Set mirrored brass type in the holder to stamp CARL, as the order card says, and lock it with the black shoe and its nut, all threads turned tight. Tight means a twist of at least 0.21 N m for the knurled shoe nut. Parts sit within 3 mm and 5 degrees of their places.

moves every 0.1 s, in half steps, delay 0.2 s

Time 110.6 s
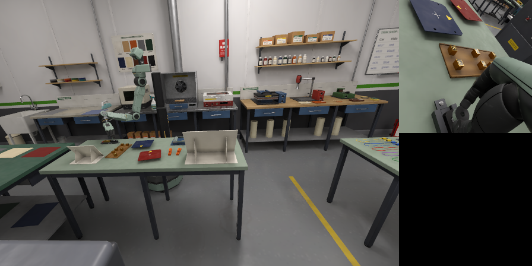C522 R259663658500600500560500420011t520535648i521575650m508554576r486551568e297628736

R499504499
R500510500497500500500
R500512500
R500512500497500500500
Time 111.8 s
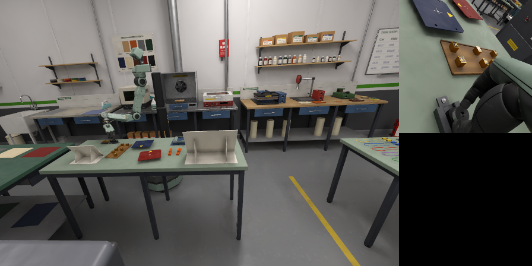C522 R259667658500600499558499419011t520535648i522575650m508554576r486551568e298629737

R499500501500574500500
R499502501500574500500
R500502503500572503500
R501500501500568503500
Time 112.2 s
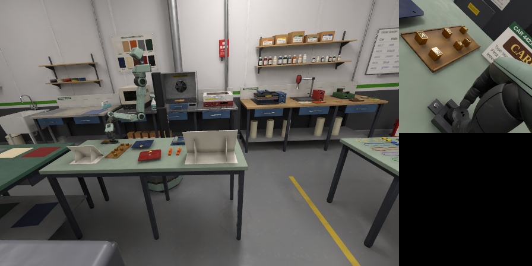C522 R259667658501600499510499401011t521535648i522575650m508554576r486552567e308633745

R501502501499564501500
R500502503499562501500
R500500503501562501500
R501500501501558501500
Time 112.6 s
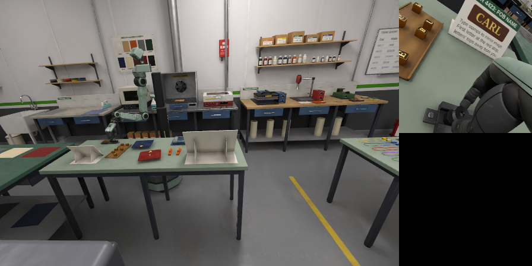C522 R258667658499600499460499408011t521535648i522575650m508554576r486552567e317635752

R500500500499536501500
hold
hold
hold
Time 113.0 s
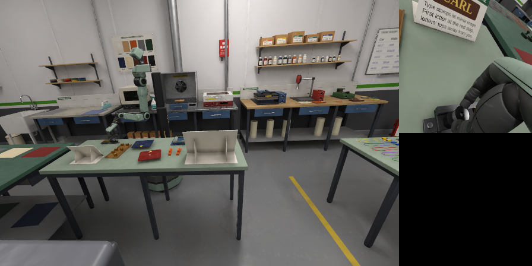C522 R258667658499600499432498427011t521535648i522575650m508554576r486552567e320635754

hold
R507502507503500497500t500511498i501488497
R512502516t500504499i500496499
R506504527503496497500t500498500i500499500
R499504540501492499500i501497499
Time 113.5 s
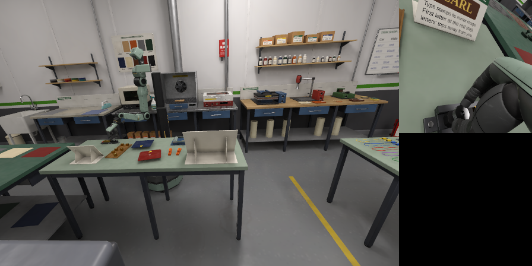C522 R259667659499600499432499426010t521537648i521578651m508554576r486552567e320635754

R506504547501490499500t500495501
R521504543501490499500t500497500i501493498
R536504524501488499500t500496500i501494498
R545502501501488499500t500493500i501501499m500499504r500499503
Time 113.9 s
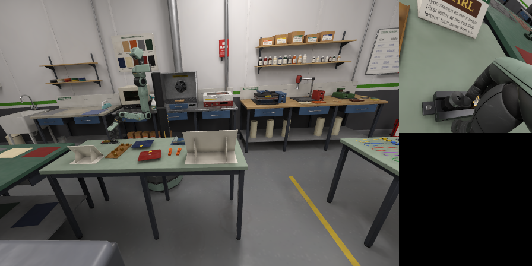C522 R259667667499600500436499423016t521534648i520584651m508554576r486552567e323635759

R537502478501488499500t499495500i500505499m500500505r500499506
R521502464501488499500i499507500m500500506r500499506
R496500460500488500500i499507500m499500507r500499507
R476502465500490500500m499500505r500499506
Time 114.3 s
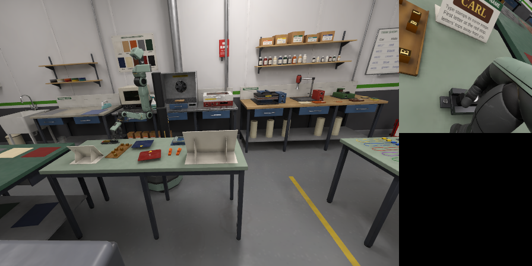C522 R267668666500600500443500418020t520528648i521579649m508554580r487551572e325635763

R461500482499490499500i498508501r500498505
R458500499499490499500i498508502m500500503
R460500519500490500500t499500501
R471500533500490500500i498500501
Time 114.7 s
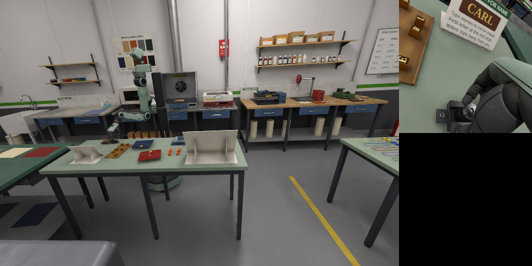C522 R263668660500600500450500413023t520528648i520587650m508554586r487549579e321635756

R490500539500490500500i500496500m500500502
R510500537500490500500i500494499
R526500525501490501500i501494499m500499501
R541500511500490500500i501491499
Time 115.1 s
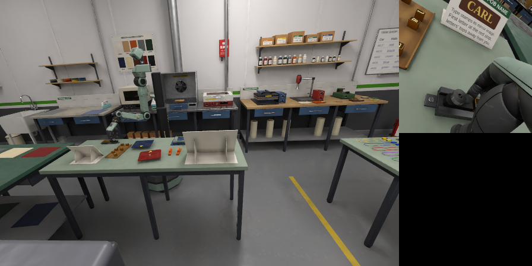C522 R258668667500600500457500410025t519528649i519591651m508553589r487548580e321635757

R546500487500488497500i501491499
R541502464501486499500i500496499
R513502455501488501500i500501500
R486502459500488500500i499503501
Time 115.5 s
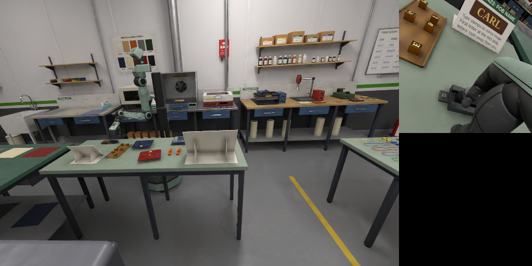C522 R265667668500600500463500407019t519528649i520579649m508552589r487548580e324635761

R465500475499488499500i499505501
R456500492499490499500i498506501
R456500511500492500500i498505500
R464500526500492500500
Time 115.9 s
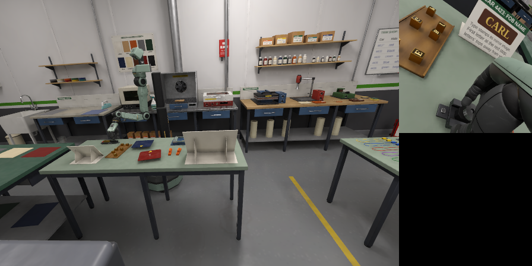C522 R262668660500600500473500404021t519528649i521584650m508552589r487548580e319635755

R479502536500490500500i499497500
R497502541500490500500i500495500
R522500535501490501500i500494500
R538500522503490500500i501492499
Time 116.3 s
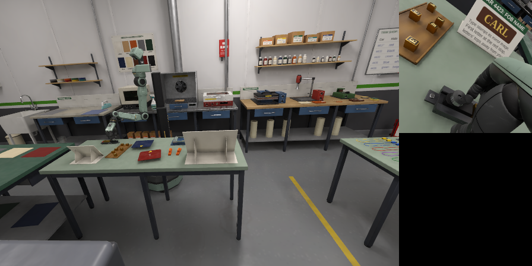C522 R256668666500600500480500402024t519528649i519590651m508552589r487548580e317635753

R547502497501488499500i501491499
R543502473500486500500i500498499
R520502460501488499500
R496502457501490499500i499503500
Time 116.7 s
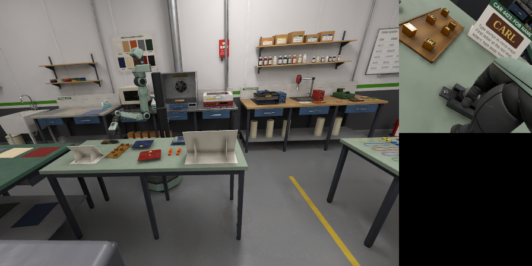C522 R263668669500600500487500401019t519528649i520579649m508552589r487548580e321635757

R474500467499490499500i499505501
R461498482499490499500i498507501
R452498499499490501500i498508501
R454500516500492500500
